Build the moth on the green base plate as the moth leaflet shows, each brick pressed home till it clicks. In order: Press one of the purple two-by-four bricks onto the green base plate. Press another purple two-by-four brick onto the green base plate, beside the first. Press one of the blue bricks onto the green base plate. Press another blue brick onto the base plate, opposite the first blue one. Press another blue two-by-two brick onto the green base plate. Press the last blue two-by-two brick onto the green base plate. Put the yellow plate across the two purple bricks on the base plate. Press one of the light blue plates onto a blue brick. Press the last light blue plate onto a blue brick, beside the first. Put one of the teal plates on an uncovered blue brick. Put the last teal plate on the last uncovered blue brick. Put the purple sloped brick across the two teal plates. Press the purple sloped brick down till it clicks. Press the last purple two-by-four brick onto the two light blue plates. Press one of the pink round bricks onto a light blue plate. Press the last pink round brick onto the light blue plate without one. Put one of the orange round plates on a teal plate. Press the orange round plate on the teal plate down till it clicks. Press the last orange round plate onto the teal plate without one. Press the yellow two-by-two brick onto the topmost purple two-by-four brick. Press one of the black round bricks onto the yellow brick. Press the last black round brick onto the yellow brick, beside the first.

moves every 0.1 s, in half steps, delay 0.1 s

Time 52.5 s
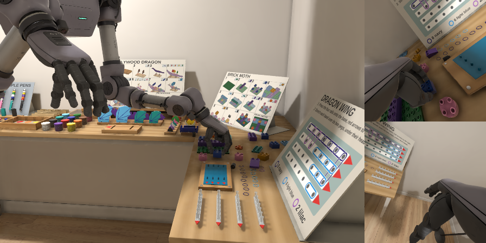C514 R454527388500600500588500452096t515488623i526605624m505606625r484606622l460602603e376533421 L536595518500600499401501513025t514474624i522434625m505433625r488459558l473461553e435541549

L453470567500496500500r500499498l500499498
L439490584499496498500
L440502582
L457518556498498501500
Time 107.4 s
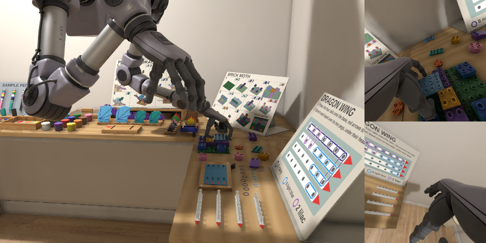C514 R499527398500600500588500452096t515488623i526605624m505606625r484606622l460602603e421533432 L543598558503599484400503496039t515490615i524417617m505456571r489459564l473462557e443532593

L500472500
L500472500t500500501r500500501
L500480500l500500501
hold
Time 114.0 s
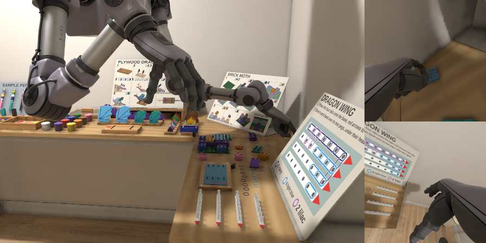C514 R499527398500600500588500452096t515488623i526605624m505606625r484606622l460602603e421533432 L601593538501600500401501515000t532422594i526390621m505460564r489463558l473464554e500538567

hold
Lt500501502
Lt499515515i500501501m500500502r500500501
Lt494544531i500503503m500499505r500499503l500500501
Lt488572529i499505503m500498507r500499504l500499503
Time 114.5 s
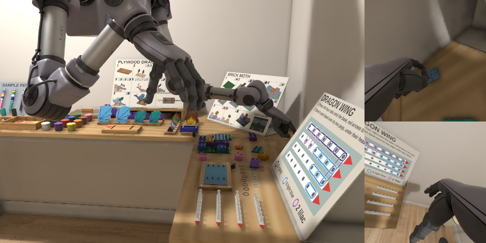C514 R499527398500600500588500452096t515488623i526605624m505606625r484606622l460602603e421533432 L601593538501600500401501515000t532436609i526390622m505460566r489462559l473464555e500538567

Lt486570516m500499506r500499505l500499504
Lt488552500m500498506r500499504l500499504
Lt493527495r500498504
Lt496512497
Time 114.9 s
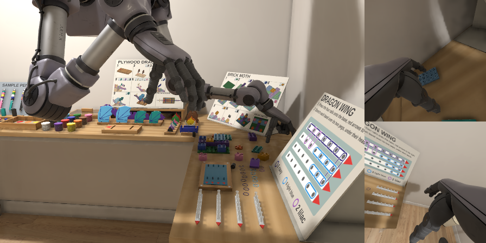C514 R499527398500600500588500452096t515488623i526605624m505606625r484606622l460602603e421533432 L601593538501600500401501515066t517507624i526395624m505457573r489461565l473463559e500538567

Lm500499501
L504498500t499493501i499508501
L511494500t500488501i499512501
L522490499t500486501i499513501
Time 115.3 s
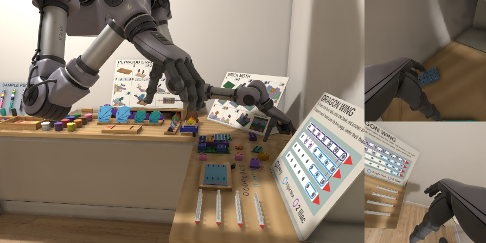C514 R499527398500600500588500452096t515488623i526605624m505606625r484606622l460602603e421533432 L602593538501600500401501515061t515505624i525402625m505456574r489460566l473463559e501538567

L530490498t500488496i499511496
L538492496501502502500t500489491i499511492
L546494495501504502500t500495493i500506493
L547498496501504502500t500496493i500504493
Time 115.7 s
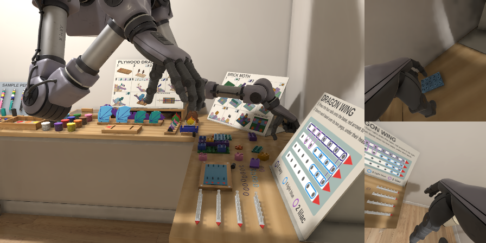C514 R499527398500600500588500452096t515488623i526605624m505606625r484606622l460602603e421533432 L610591537500600500401500517039t515491618i524417619m505456574r489460566l473463559e509535564

L539508498t500498500i500502500
L523516498503502501500t500489499i499510498m500500498r500500498l500500498
L510520498t500498498i500501499m500500499r500501500l500499500
L502516499t500494498i499506497m500500499r500500499l500500499
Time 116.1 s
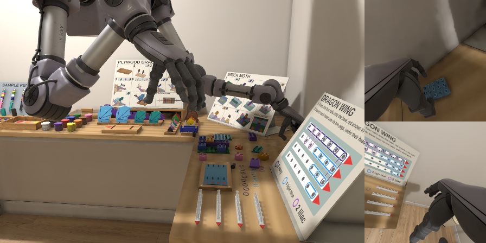C514 R499527398500600500588500452096t515488623i526605624m505606625r484606622l460602603e421533432 L615594537499600501402498518029t515484616i523424616m505456573r489460565l473462558e515532562

Lt501491498i500509497m500500497r500500497l500499498
Lt500503500i500497500m500500501r500500501l500500501
L500502500t500506499i501493500
Li501491500
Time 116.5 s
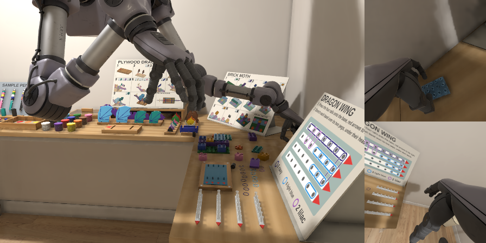C514 R499527398500600500588500452096t515488623i526605624m505606625r484606622l460602603e421533432 L615595537499600501402499518026t516482614i523425615m505456572r489460565l473462558e515532561

L500500500
L500508500497500499500
L497528499
L497544499497500499500
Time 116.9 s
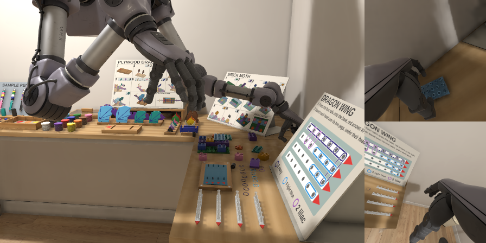C514 R499527398500600500588500452096t515488623i526605624m505606625r484606622l460602603e421533432 L615598537499600500402499518035t515488613i524419614m505456574r489460566l473462560e515532561

L499546498
L500536500499500498500
hold
hold
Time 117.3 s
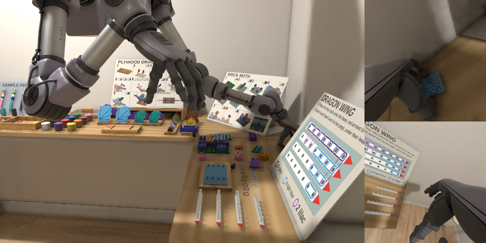C514 R499527398500600500588500452096t515488623i526605624m505606625r484606622l460602603e421533432 L616604536500600499402500518036t516489613i524420614m505456574r489460566l473462560e517531560

L496510500i500499501
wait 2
L496512500t500496496i500503496
L496514500t500494496i500505496
L496516500t500494496
L496512502t500495499i500505499
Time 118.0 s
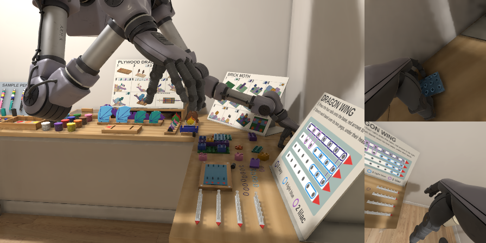C514 R499527398500600500588500452096t515488623i526605624m505606625r484606622l460602603e421533432 L616605536500600499402500518030t516484609i524423610m505456574r489460566l473462560e517530559

Li500501500
Lt500491499i499507499m500500499r500499498l500500499
Lt501484497i499513496m500500497r500500497l500500497
Lt502479495i499518493
Lm500500497r500500497
